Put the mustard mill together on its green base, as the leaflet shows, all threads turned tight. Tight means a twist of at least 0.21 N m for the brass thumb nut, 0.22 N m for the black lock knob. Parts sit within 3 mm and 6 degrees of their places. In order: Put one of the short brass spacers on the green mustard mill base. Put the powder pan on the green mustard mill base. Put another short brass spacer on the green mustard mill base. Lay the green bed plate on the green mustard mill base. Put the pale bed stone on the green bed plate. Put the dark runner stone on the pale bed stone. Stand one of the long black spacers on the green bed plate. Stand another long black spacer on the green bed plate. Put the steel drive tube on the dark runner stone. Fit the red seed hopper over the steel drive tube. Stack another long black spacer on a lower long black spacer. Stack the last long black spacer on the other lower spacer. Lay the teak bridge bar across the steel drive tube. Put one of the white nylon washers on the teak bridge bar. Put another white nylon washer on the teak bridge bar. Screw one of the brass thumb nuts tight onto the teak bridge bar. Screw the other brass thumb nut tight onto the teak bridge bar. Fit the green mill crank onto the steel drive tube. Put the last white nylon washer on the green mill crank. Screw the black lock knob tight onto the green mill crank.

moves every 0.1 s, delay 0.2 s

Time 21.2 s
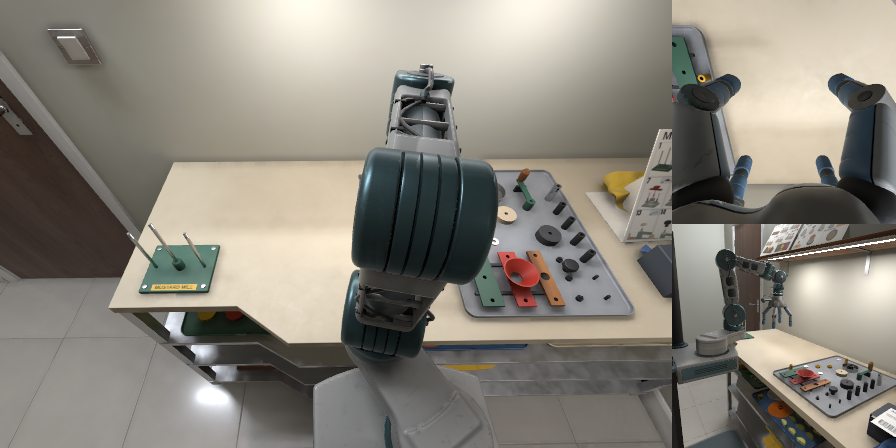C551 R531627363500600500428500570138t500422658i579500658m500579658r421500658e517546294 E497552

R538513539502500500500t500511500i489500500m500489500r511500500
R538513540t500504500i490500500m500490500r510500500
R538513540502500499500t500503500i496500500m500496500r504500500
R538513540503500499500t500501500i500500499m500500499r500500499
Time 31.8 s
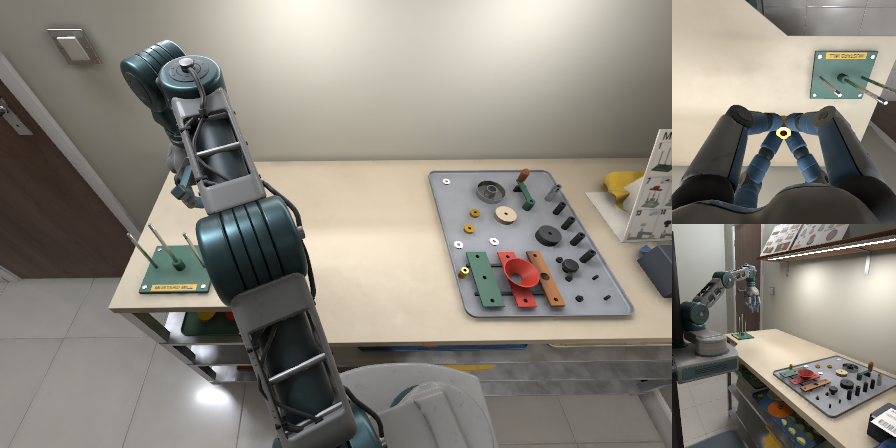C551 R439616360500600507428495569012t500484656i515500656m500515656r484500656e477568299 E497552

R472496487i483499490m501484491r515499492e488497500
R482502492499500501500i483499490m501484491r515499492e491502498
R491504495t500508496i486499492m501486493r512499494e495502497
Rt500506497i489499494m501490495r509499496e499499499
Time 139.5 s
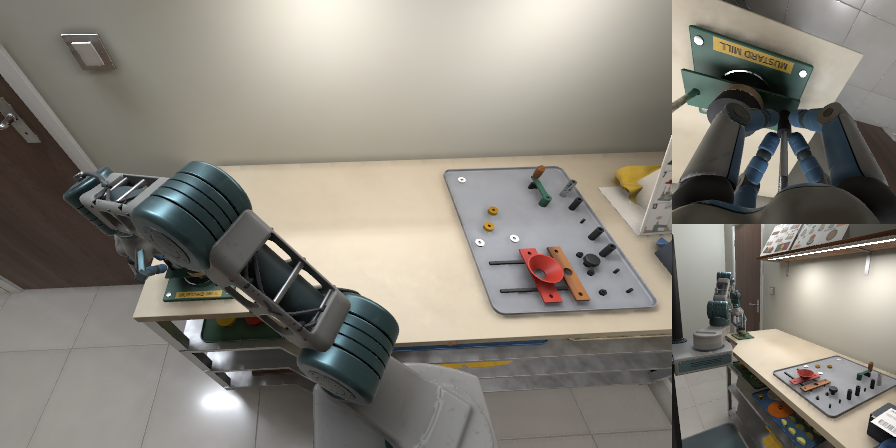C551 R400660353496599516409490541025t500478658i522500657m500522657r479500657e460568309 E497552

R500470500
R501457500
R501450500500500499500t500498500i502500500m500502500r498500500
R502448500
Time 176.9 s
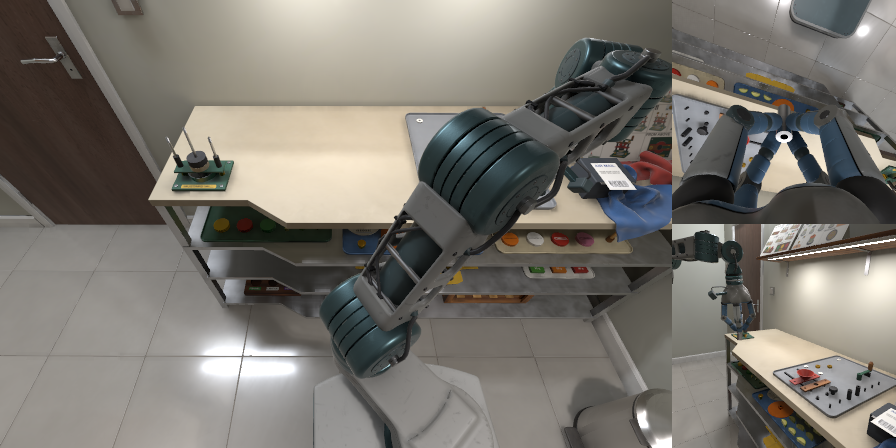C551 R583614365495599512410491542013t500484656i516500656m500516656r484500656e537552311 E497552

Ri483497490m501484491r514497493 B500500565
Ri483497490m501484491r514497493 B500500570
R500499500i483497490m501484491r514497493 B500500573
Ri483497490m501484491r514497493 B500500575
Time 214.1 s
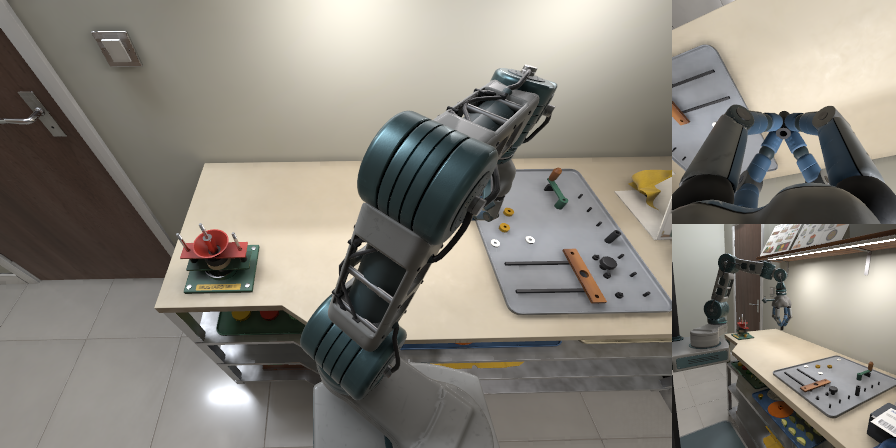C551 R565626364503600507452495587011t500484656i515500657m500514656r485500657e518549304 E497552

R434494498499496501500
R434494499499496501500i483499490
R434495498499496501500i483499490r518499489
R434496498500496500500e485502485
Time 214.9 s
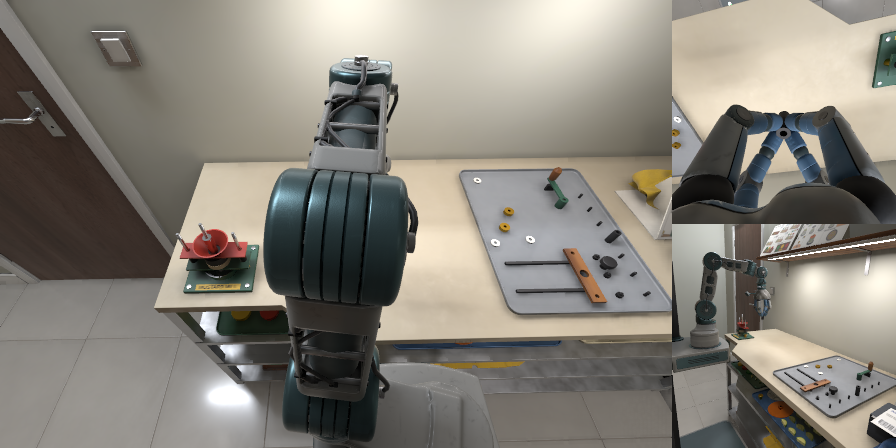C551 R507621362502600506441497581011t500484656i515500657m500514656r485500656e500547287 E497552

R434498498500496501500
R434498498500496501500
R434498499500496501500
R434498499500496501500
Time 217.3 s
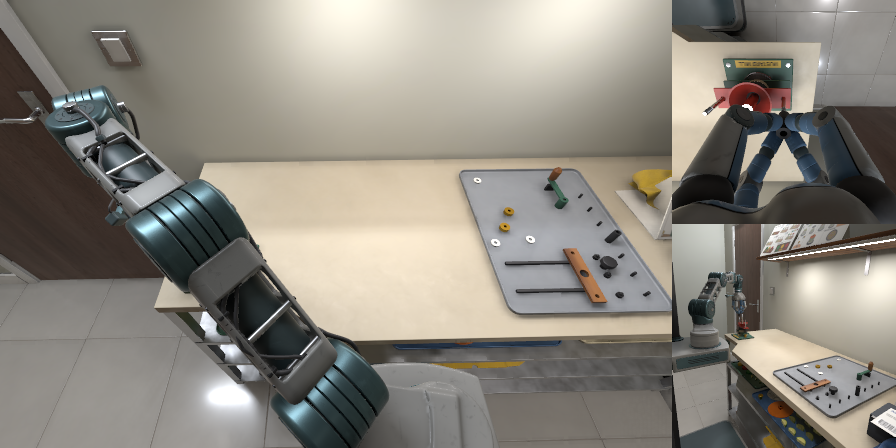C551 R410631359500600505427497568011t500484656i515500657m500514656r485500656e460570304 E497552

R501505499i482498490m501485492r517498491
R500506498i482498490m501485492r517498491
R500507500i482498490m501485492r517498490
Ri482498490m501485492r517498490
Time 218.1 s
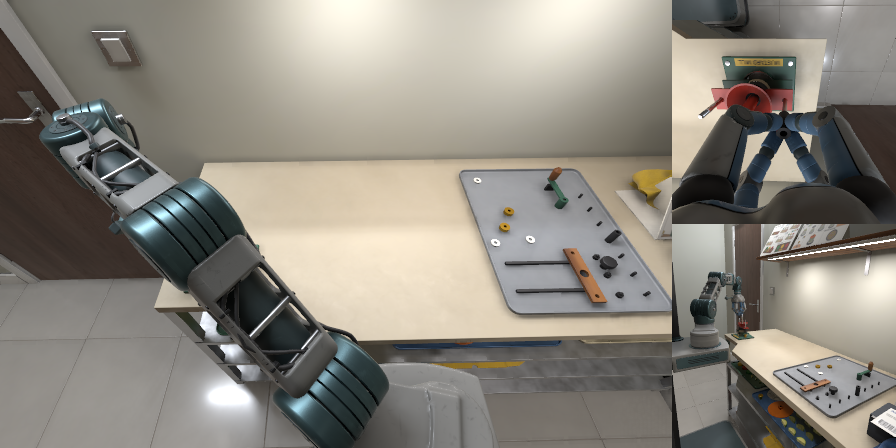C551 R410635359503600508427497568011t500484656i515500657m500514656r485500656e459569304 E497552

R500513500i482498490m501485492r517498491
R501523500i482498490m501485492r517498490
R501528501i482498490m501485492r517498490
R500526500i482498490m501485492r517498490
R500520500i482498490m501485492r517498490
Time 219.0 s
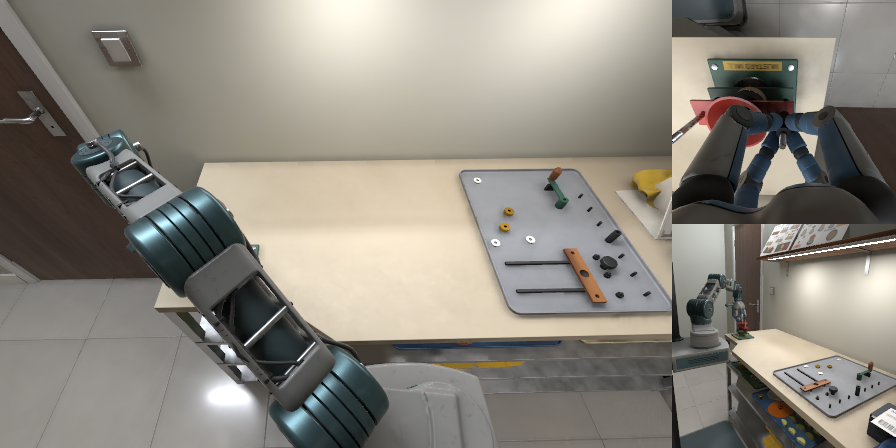C551 R410649359503600507427497568012t500484656i515500657m500515656r485500656e459572304 E497552

hold
hold
Rt500500501i502500500m500503500r498500500
Rt500499501i503500500r497500500
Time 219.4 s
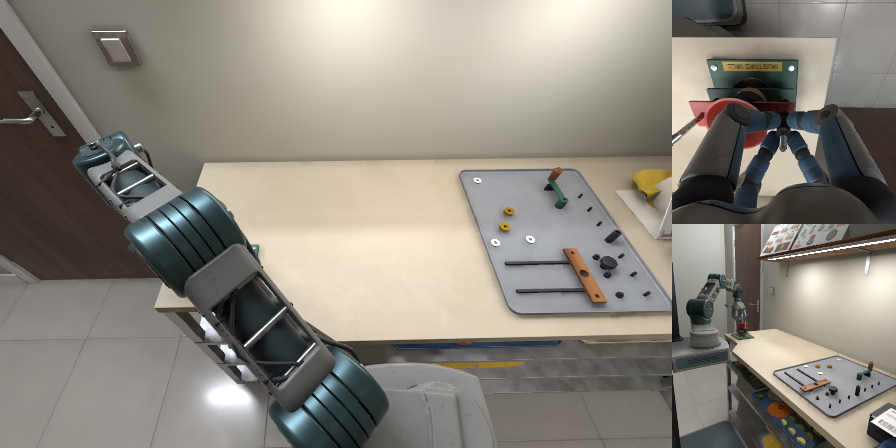C551 R411649359503600508427497568018t500481656i518500657m500517656r482500657e459572304 E497552

Rt500498502m500503501r497500501
Rt500498501
Ri501500501
R500496500t500499500
R500485500m500501500
R500473500t500498500i502500500m500502500r498500500
R501463500m500502500
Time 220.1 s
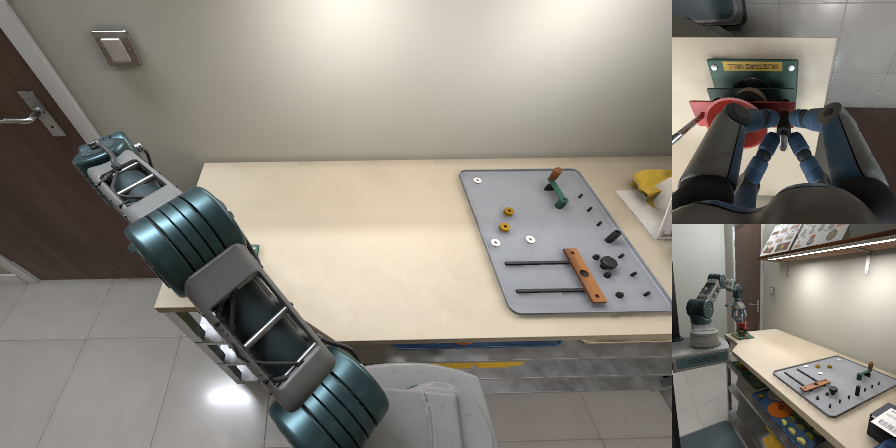C551 R411649359503600508427497568024t500478657i522500658m500521657r479500657e459572304 E497552

R505459500500501500500i501500500
R514462501500502500500
R527469502500503499500
R542478503500503499500e522480490
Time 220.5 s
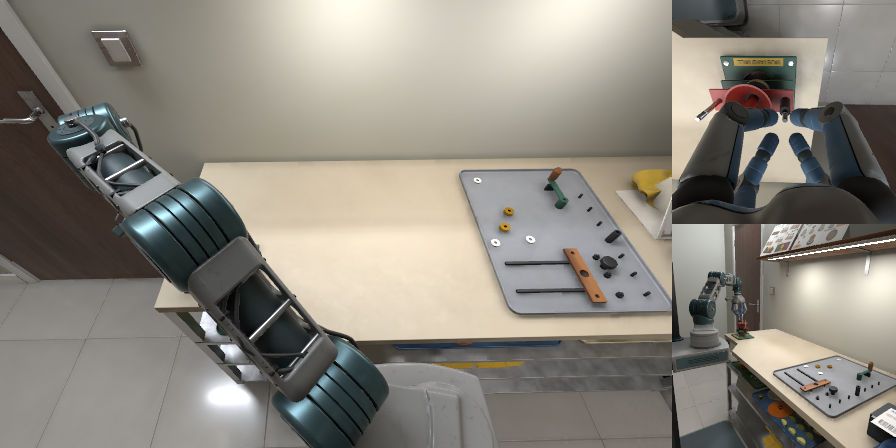C551 R411634359502600508427496569027t500477657i523500658m500523657r477500657e460568304 E497552

R554486504500504499500
R562493502501504499500
R566500504501504499500
R566503505500505499500
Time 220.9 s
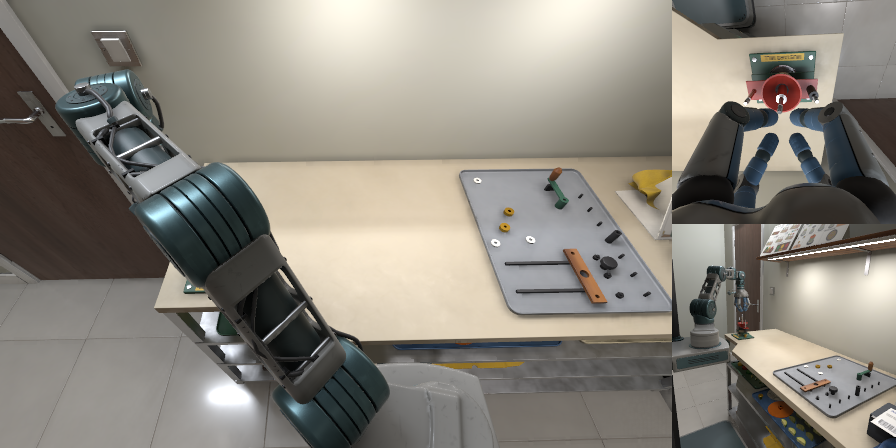C551 R427624361503600508431496572028t500476657i523500658m500523657r477500657e470560300 E497552

R564504505500505499500
R564504505500505499500
R565504505500505499500
R565504505500506499500
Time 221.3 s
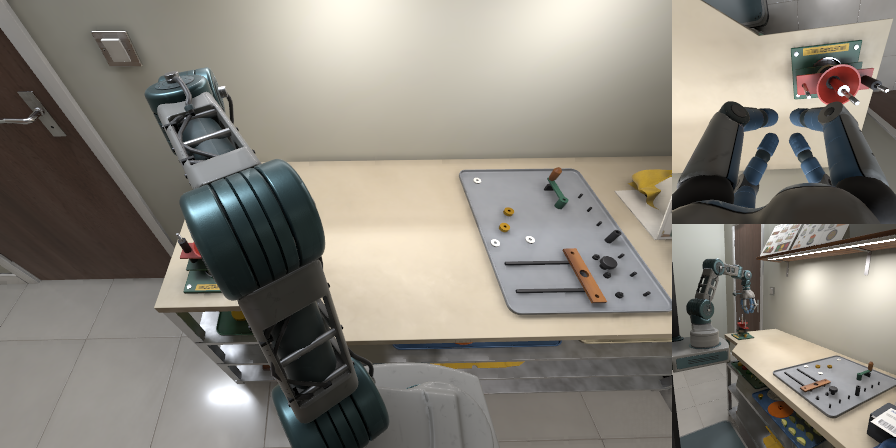C551 R455624363504600509436495576028t500476657i523500658m500523657r477500657e484552293 E497552

R564504505501506499500e516497494
R564503505501505499500
R564503504501506499500
R564504505500506499500
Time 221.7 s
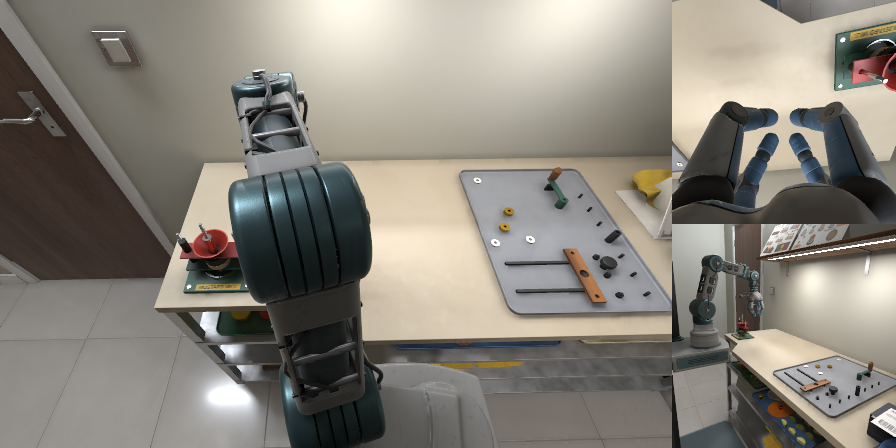C551 R483626365505599510442495581028t500476657i523500658m500523657r477500657e494549289 E497552

R564505505500506499500
R564505505501506499500
R564505505501506499500
R564506505501506499500
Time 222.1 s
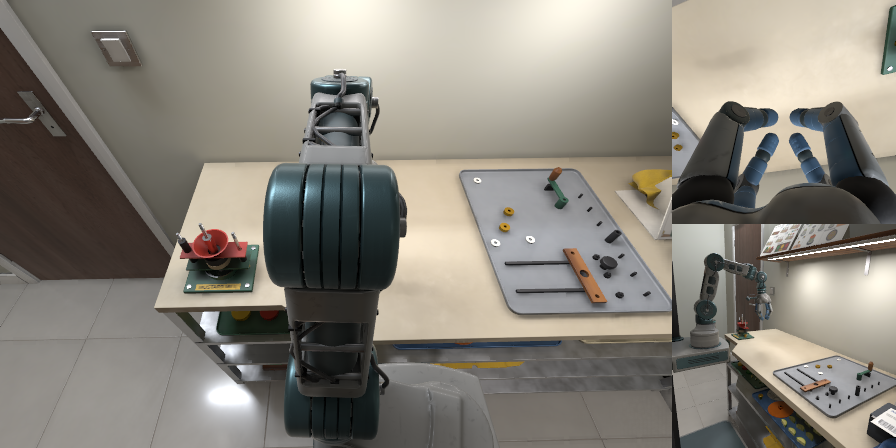C551 R511628367506599510449495586028t500476657i523500658m500523657r477500657e500548291 E497552

R564506505501506499500
R564507505501506499500
R563509505501506499500
R563510505501506500500
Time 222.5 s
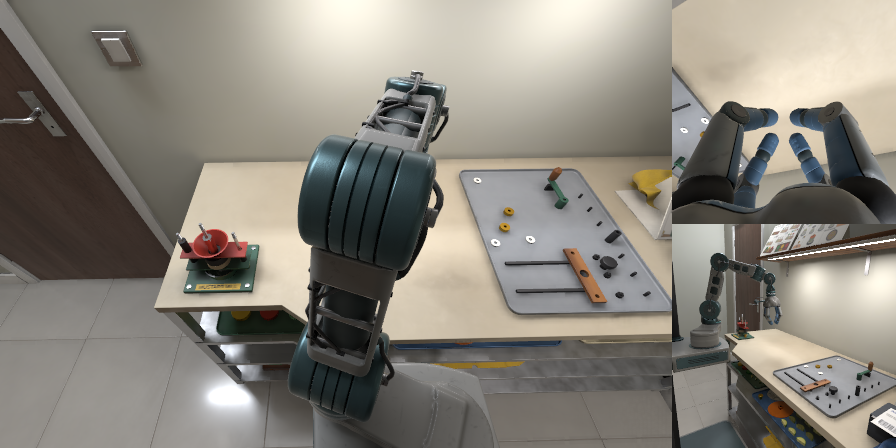C551 R539630369507599511457493590028t500476657i523500658m500523657r477500657e508548298 E497552

R563510505501506500500e530509524
R564510504501506499500e533511524
R563511504502506499500e535511523
R563512505502506499500e538511523
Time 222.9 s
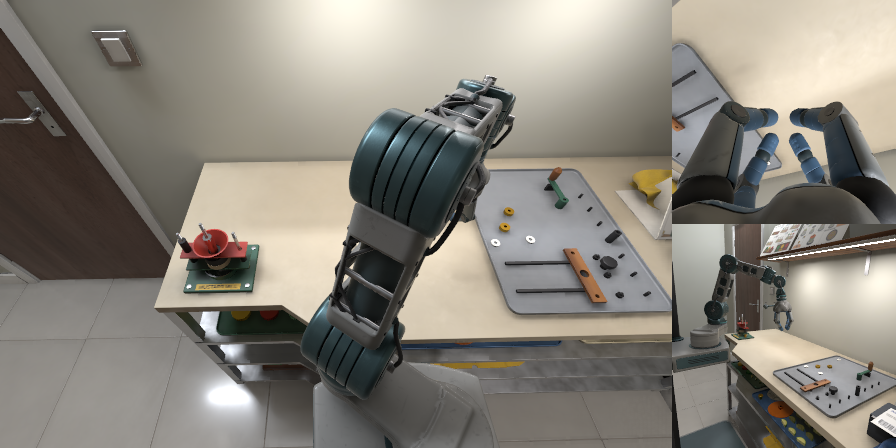C551 R566634372508599511465493593028t500476657i523500658m500523657r477500657e520550308 E497552

R563513505502506499500e540513522
R562514505501506499500e543515522
R562514505501505499500e545517521
R563514505502505499500e546521518
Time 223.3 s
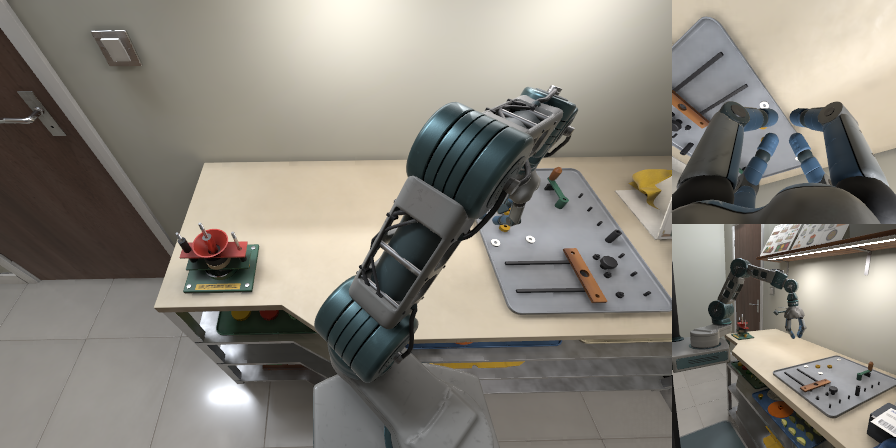C551 R594640374510599512473491596028t500476657i523500658m500523657r477500657e537555319 E497552

R563514505502505499500e547521516
R562514505502505500500e550522515
R562514506502505500500
R562514506502505499500
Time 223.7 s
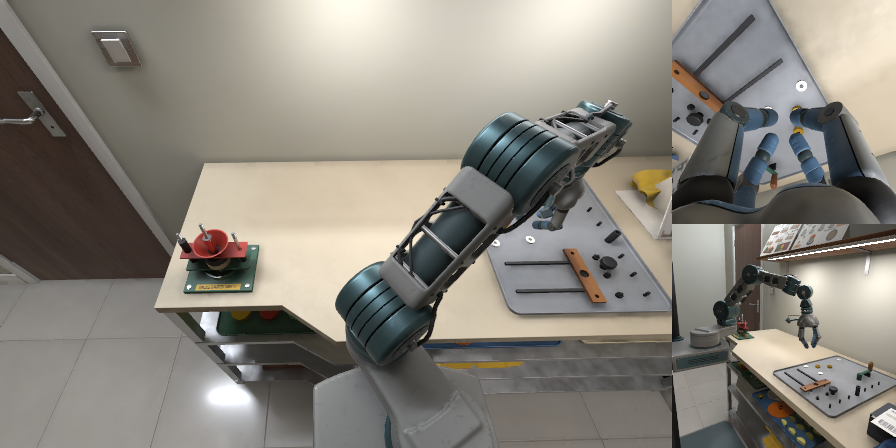C551 R621646376511599512480490598028t500476657i523500658m500523657r477500657e557564327 E497552

R562513505502505499500
R563514506502505499500
R563514506502505499500
R562514506502505499500
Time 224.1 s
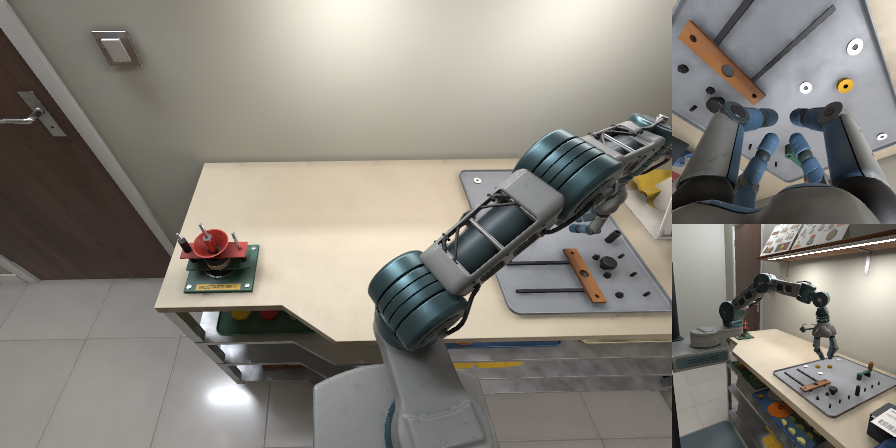C551 R648652378512598513488489599028t500476657i523500658m500523657r477500657e580575333 E497552

R560513506502504499500
R556512506502503499500
R546512505502503499500e549539493
R532513504
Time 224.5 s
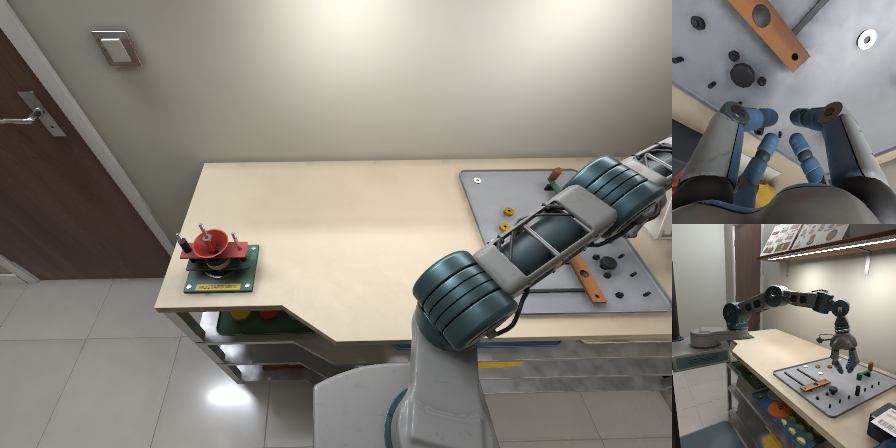C551 R675658380513598513495488599028t500476657i523500658m500523657r477500657e605588335 E497552

R518512503
hold
R502501502501500500500
R500499502
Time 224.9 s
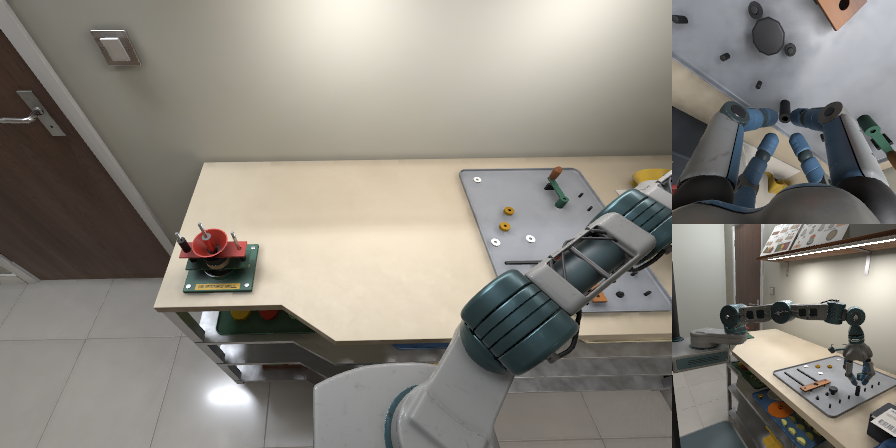C551 R689663381514598513498487599028t500476657i523500658m500523657r477500657e621602331 E497552

hold
R499501501500498500500
R498505503501494499500
R499510502501493499500
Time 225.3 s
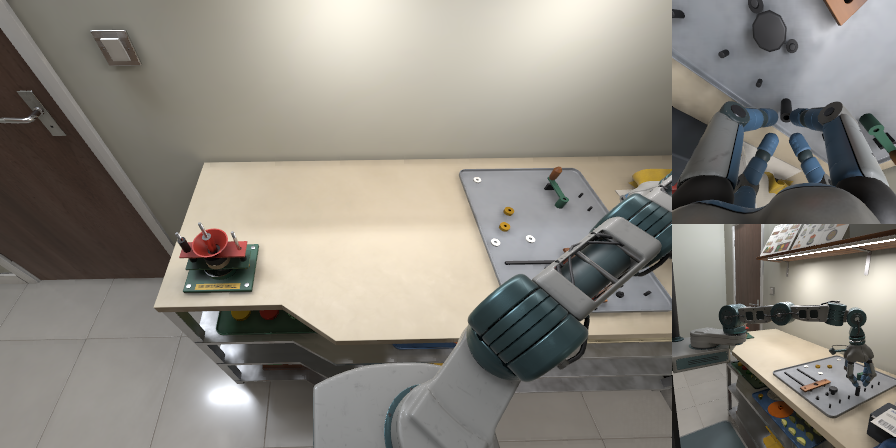C551 R690663382514598514498486599028t500476657i523500658m500523657r477500657e622602331 E497552

R499512502
R500512501500498500500
R500511500
R500508500
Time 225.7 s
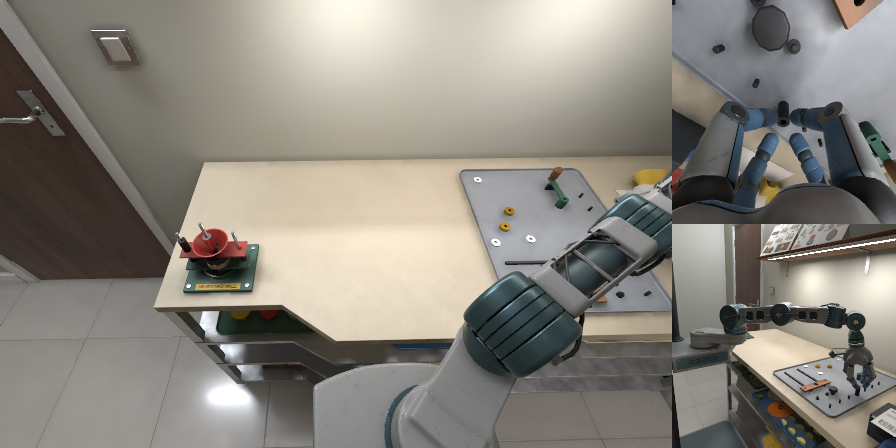C551 R690667383513598516490485598028t500476657i523500658m500523657r477500657e622603331 E497552

R500504500
hold
hold
Rt500505500i494500500m500496500r505500500
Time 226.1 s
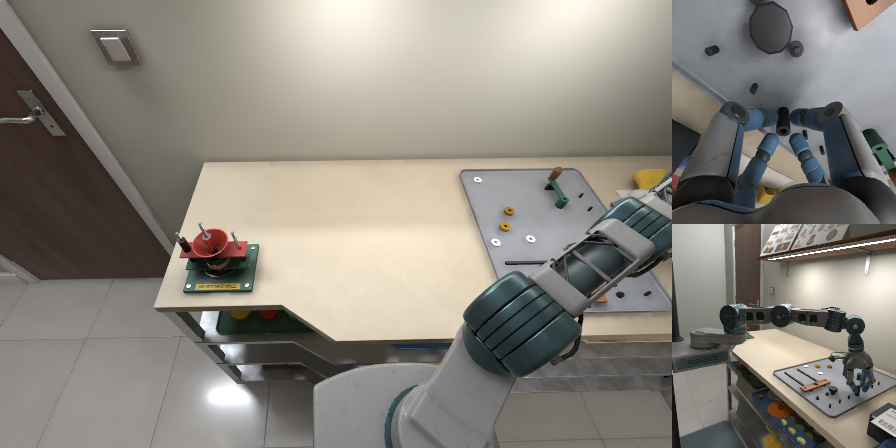C551 R690670383513598516489485598028t500476657i523500658m500523657r477500657e622605331 E497552

hold
Rt500505500i494500500m500496500r505500500
Rt500504500i496500500m500495500r505500500
Rt500502499i497500498m500498499r502500499
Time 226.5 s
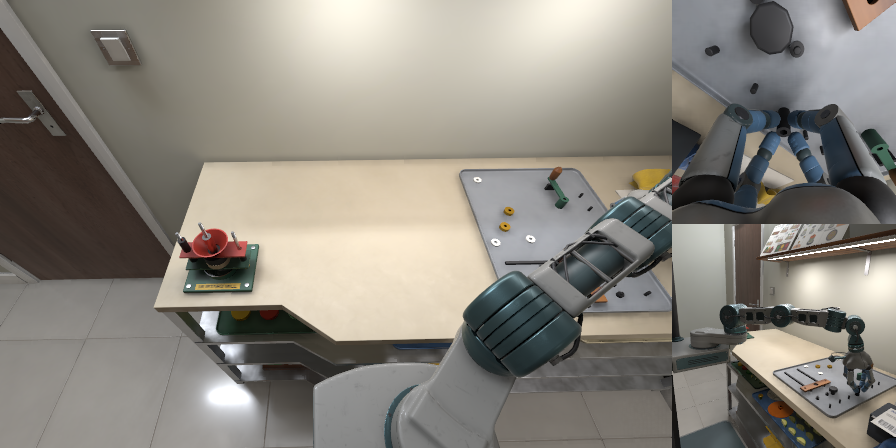C551 R690670383513598516489485598020t500481658i519500658m500520657r481500658e622605331 E497552

Rt500504497i492500495m500494496r507500496
Rt500505497i489500494m500493496r508500495
Rt500506497i489500495m500492496r510500495
Rt500507497i487500494m500491496r511500495
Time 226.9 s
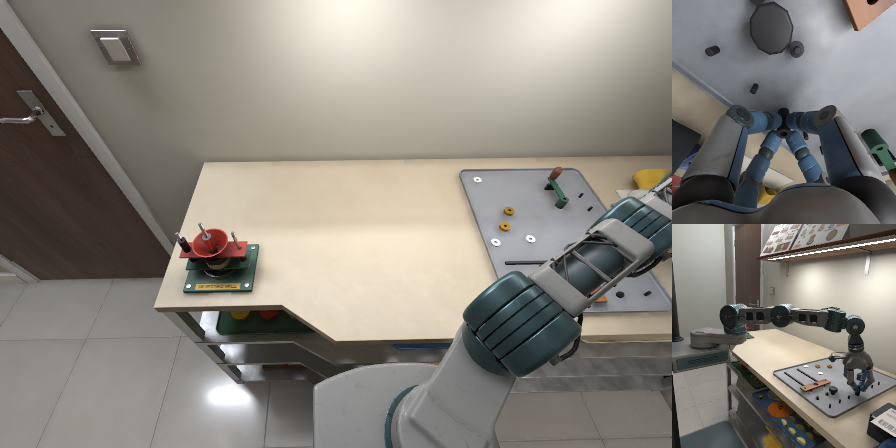C551 R690670382513598516489485598014t500483656i517500657m500516656r484500657e622605331 E497552

hold
hold
R500489501
R499477501
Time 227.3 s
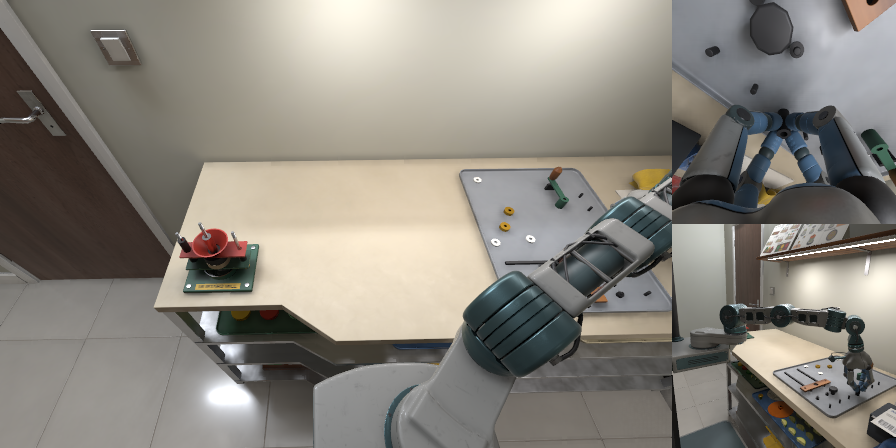C551 R690670382513598516489485598013t500484656i516500657m500516656r484500656e622605331 E497552

R495467500i487500493m500490495r511500494
R488462498500499500500i488500494m500491496
R475462498499497500500i487500493m500491495
R460466496499496500500t500507496e457454506
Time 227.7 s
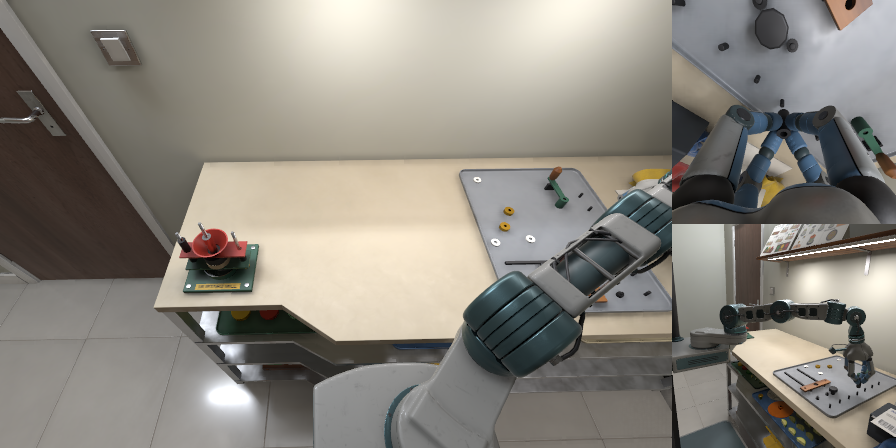C551 R688660383513598516489485598013t500484656i516500657m500515656r484500656e621600331 E497552

R447474495499496501500t500508496i485500492m500489494r513500493
R440480494498496501500t500510495i483500491m500487493r515500492
R438486494498496501500i482500490m500486493
R436489494498496500500
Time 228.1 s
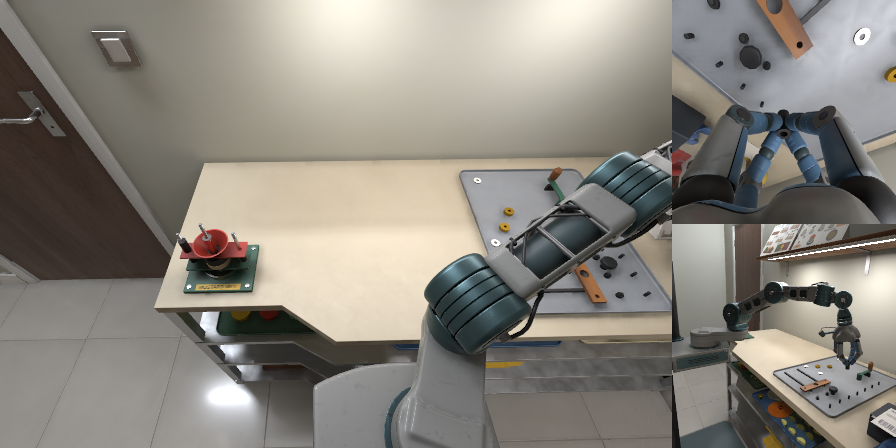C551 R670647381512598517484485598012t500484656i516500657m500515655r485500656e605582332 E497552

R436490493498495500500r516500491
R435491493498495501500
R436491494498495501500
R436491494498495501500
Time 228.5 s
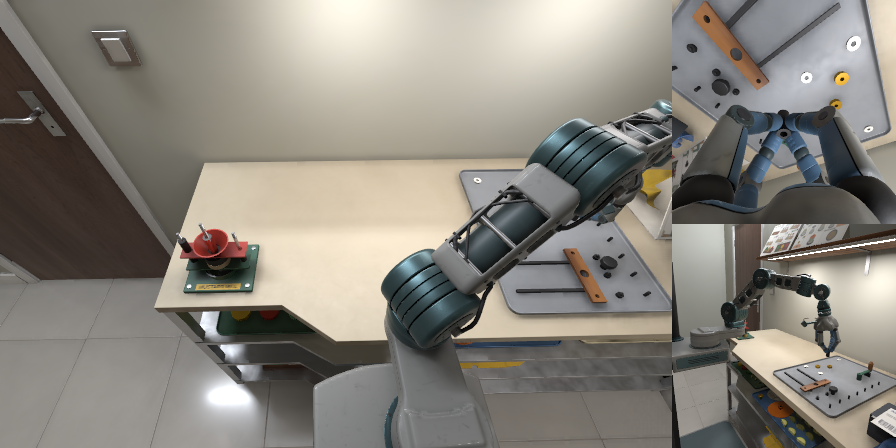C551 R643642378512598516477487596012t500484656i515500657m500515655r485500656e579568330 E497552

R436491494497495501500
R437492494498495501500
R437492495498494501500
R436491494498494501500
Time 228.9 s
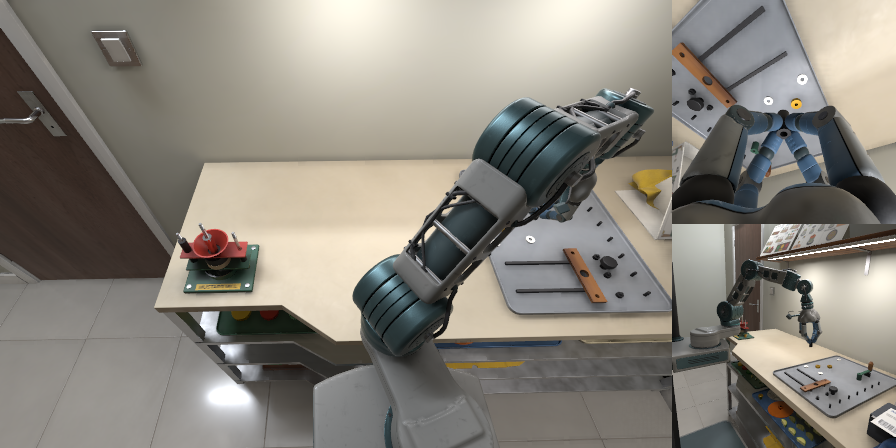C551 R616638376510598515470488595012t500484656i515500657m500515655r485500656e556558325 E497552

R436491494498494501500
R436491494498495501500
R437491495498495501500
R437491495498494501500
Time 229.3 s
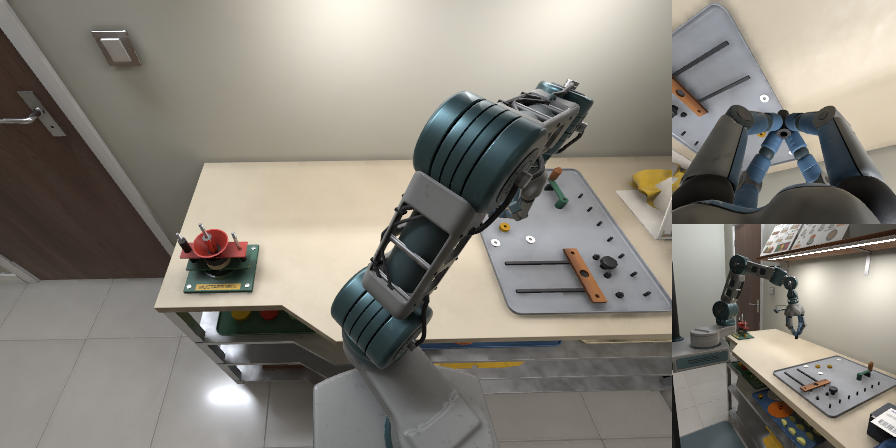C551 R588634373509598515462489592012t500484656i515500657m500515655r485500656e535551316 E497552

R437491494498494501500
R436491494499494501500
R436491495499494501500
R437491495499494501500
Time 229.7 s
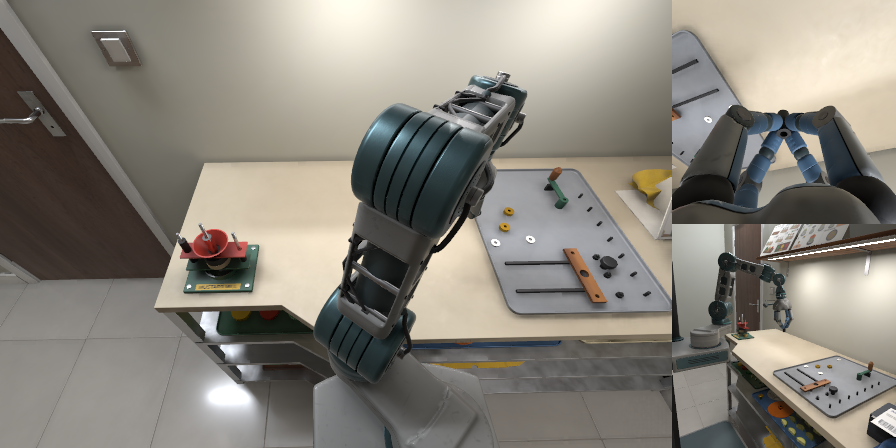C551 R561630370507599514454491589012t500484656i515500657m500515655r485500656e519547305 E497552

R438491495499494501500t500509496i484499491m500489494r513499493
R437491494499494501500t500510495i482499490m500487493r515499492
R437491494499494501500i482499490r515499492e482501482
R437491495499495501500i482499490r515499492
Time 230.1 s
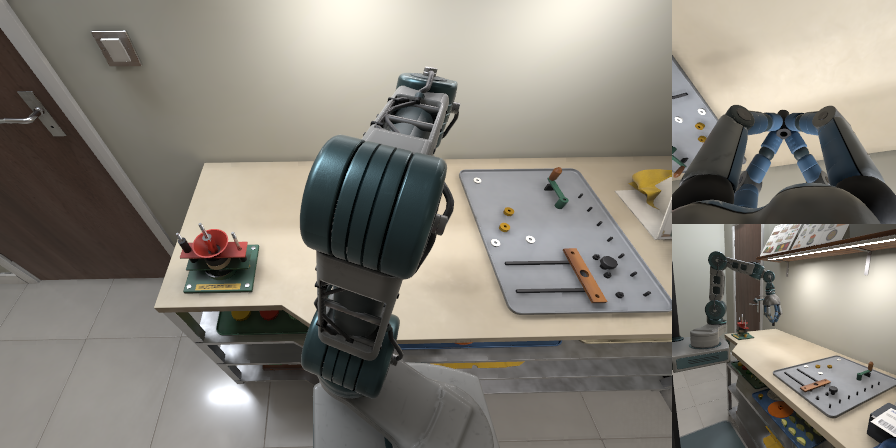C551 R533626368506599514447491584012t500484656i515500657m500515655r485500656e508546294 E497552

R437491494499495501500t500508496i485499492m500490495r512499494
R438491495499494501500t500509495i483499490m500488493r514499492
R438491495499494501500t500510495i482499490m500487493r515499492
R437491494499495501500i482499490r515499492
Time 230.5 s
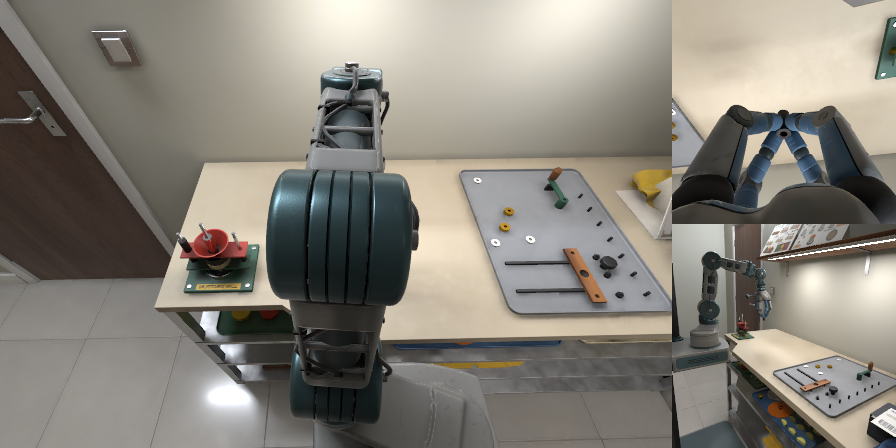C551 R506623365504599513440492580012t500484656i516500657m500515655r485500656e501546287 E497552

R437491495500495501500i482499490r515499492
R437491495500495501500
R437492495500495501500
R437496495499495501500
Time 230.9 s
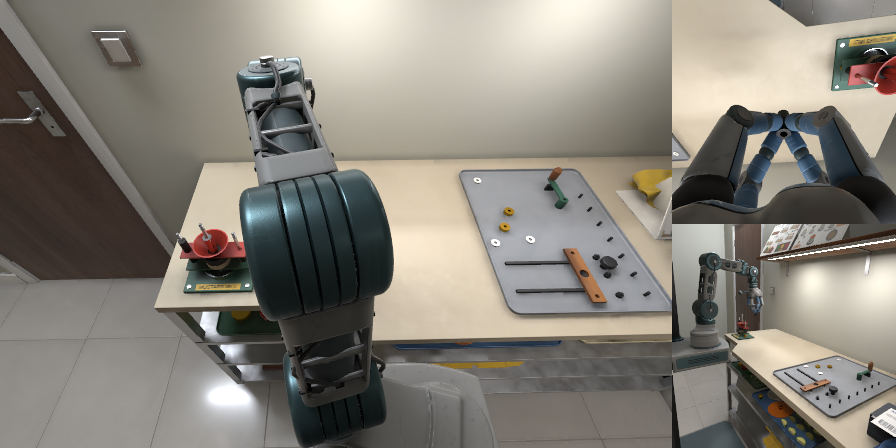C551 R478619363502599512434493575012t500484656i515500657m500515655r485500656e496547286 E497552

R441502495499496501500e477508510
R447509495500496501500e477509508
R459518496i482499489r515499492e482508507
R473525499500498501500e488507506
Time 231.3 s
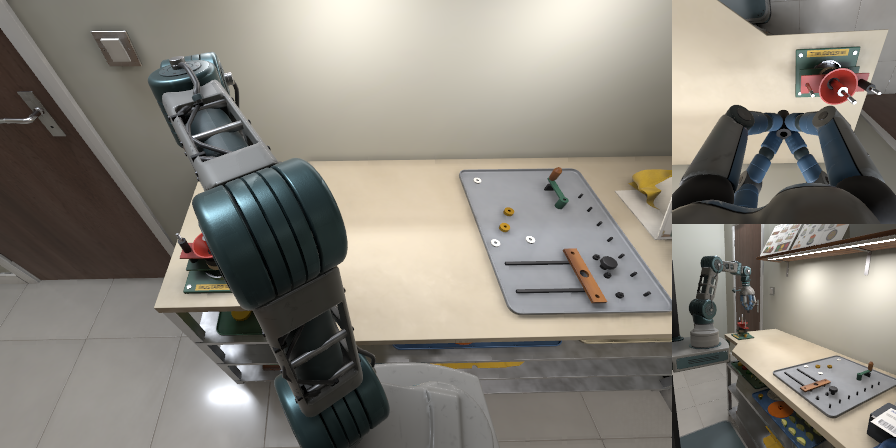C551 R452618360501599511430493571012t500484656i515500657m500515655r485500656e487549290 E497552

R486527500500498502500
R496524500
R501514501500499501500
R501505501
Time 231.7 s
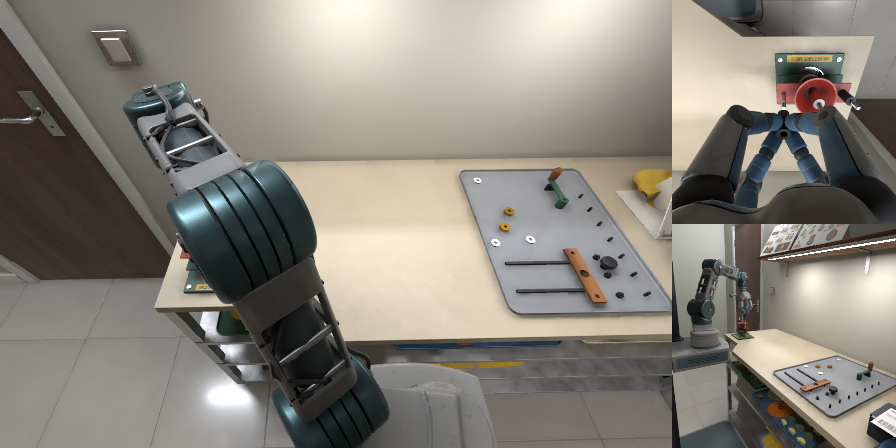C551 R441628359500599511428493569012t500484656i515500656m500515655r485500656e481553293 E497552

Rt500508496i485499492m500490495r512499494
Rt500506497i487499493m500493496r509499495
Ri487499493r509499495
Ri487499493r510499495
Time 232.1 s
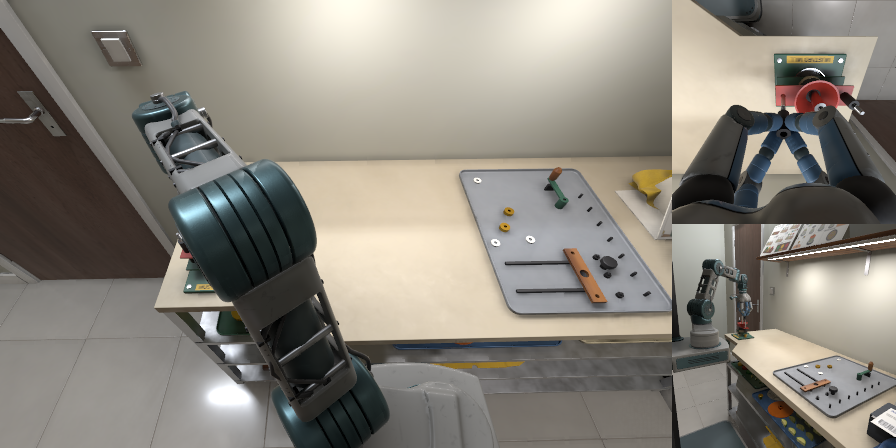C551 R441631359500599511427492568012t500484656i515500656m500515655r485500656e481553293 E497552

R501501500502500501500i487499493r510499495
R501503499505500501500i487499493r510499495
R501504499506500501500i487499493r510499495
R500505499t500507497i486499493m500491496r511499495
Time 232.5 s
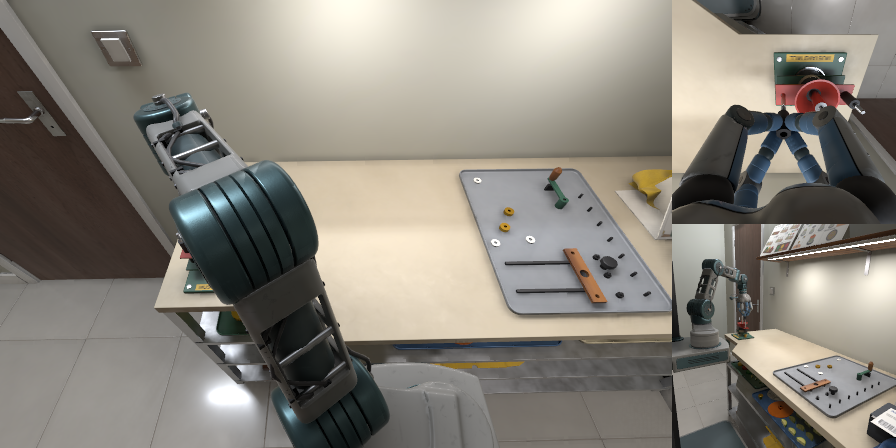C551 R442631359499599513427490568013t500484656i515500656m500515655r484500656e481553293 E497552

R500506500t500506497i487499493m500492496r510499495
R501507500i487499493r510499495
R501506500i487499493r510499495
R500503500i487499493r510499495
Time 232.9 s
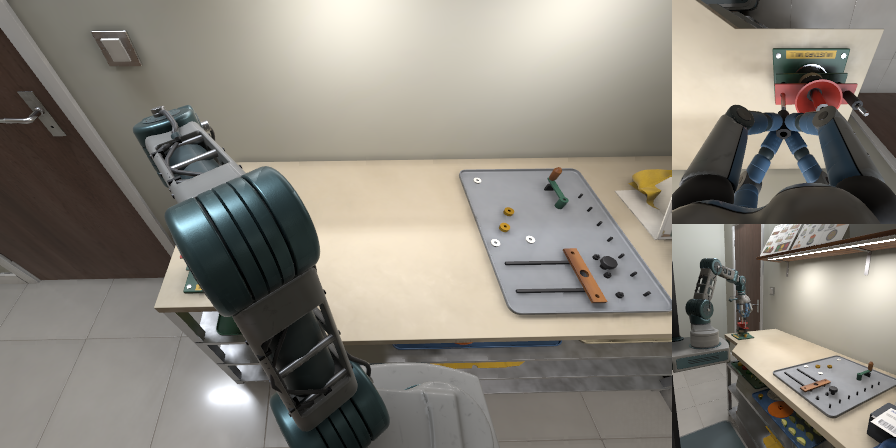C551 R442634359498599517427487568013t500484656i515500657m500515655r484500656e482552290 E497552

Ri487499493m500493497r510499495
Ri487499493r510498495
Ri487498493r510498495
R500505500i487498493r510498495
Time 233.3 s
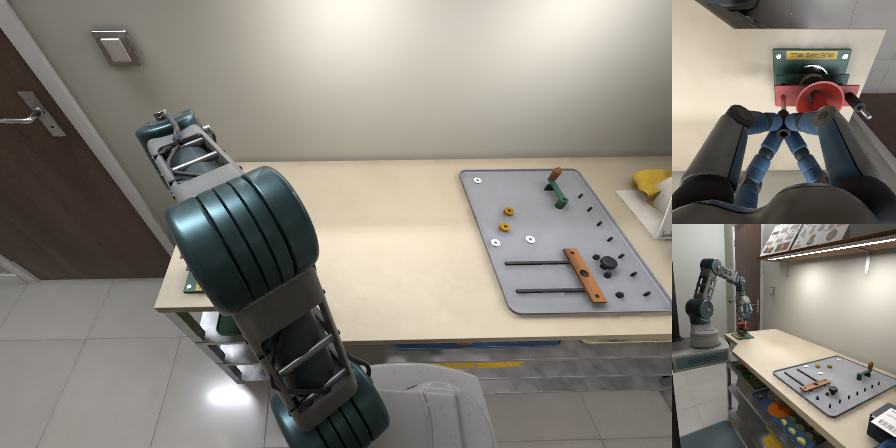C551 R442635359498599517427487568013t500484656i515500657m500516655r484500656e481552290 E497552

R500515500i487498493m500492496r510498495
R500524500i487498493r510498495
R501528500i487498493r510498495
R501526500t500507497i486498493m500491496r511498495
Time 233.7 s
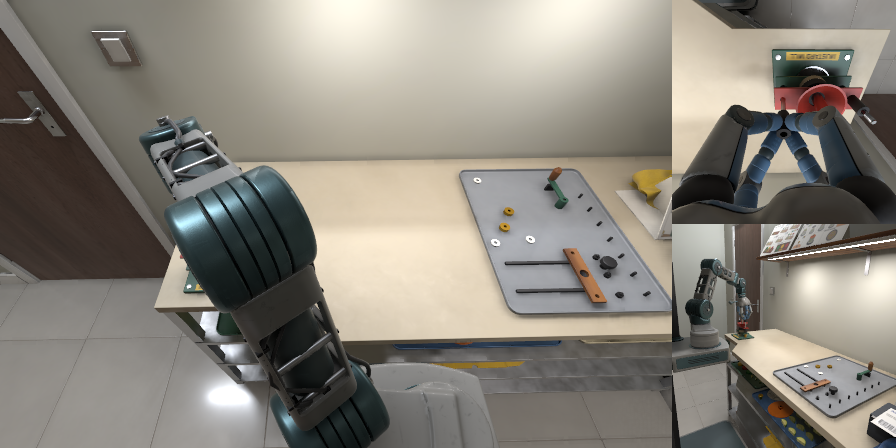C551 R441639359498599517427487567013t500484656i515500657m500516655r484500656e481553291 E497552

R500518500t500508496i484498491m500490495r513498494
R500510500t500504498i492499496m500495498r506499497
R501504500t500500499i501500500m500501500r499500500
Rt500498500i502500500m500502500r498500500
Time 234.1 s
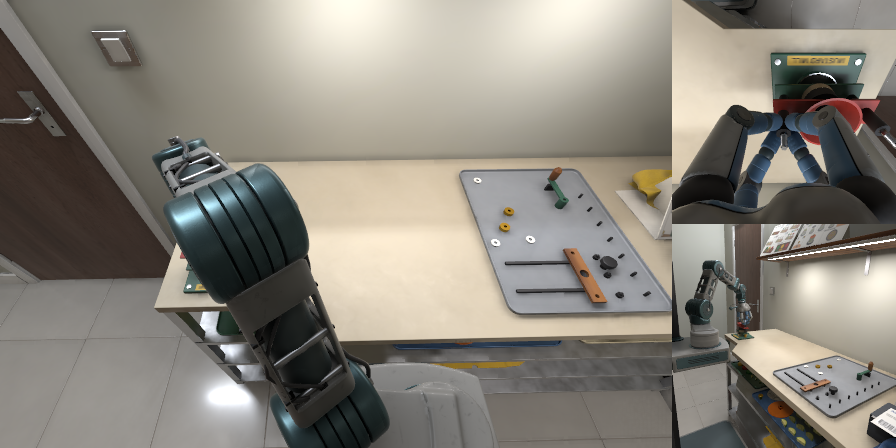C551 R442649359498599517427487568013t500484656i515500657m500515655r484500656e479554294 E497552

Rt500498500i502500500m500502500r498500500
hold
Rt500499500m500501500
Rm500500499
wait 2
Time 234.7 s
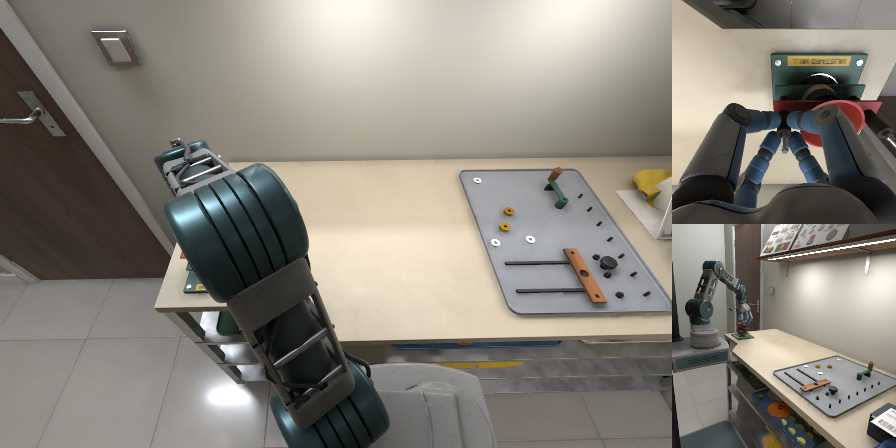C551 R442649359498599517427487568018t500481656i518500657m500518656r482500656e479554294 E497552

Rt500496500i506500500m500505501r495500500
Rt500495501m500506502r494500501
Rt500495501i506500500m500506502r494500501
hold
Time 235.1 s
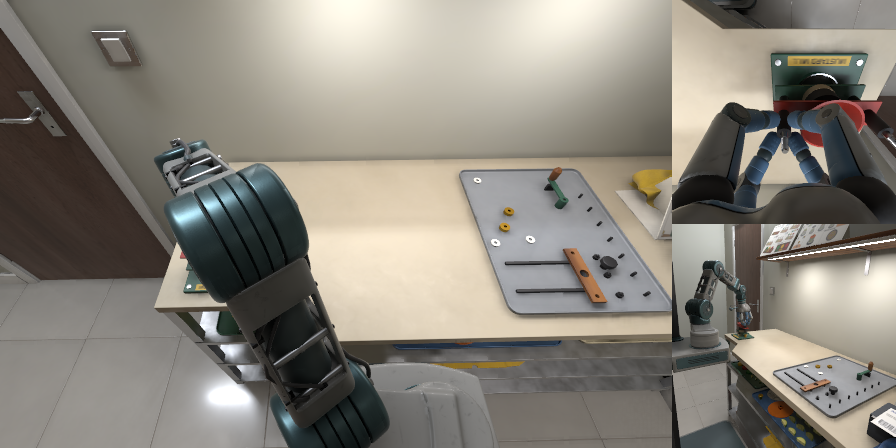C551 R442649359498599517427487568022t500479656i521500657m500520655r479500656e479554294 E497552

Ri503500501
hold
Ri502500501
Ri502500501m500501500
hold
R500494500
R499483500
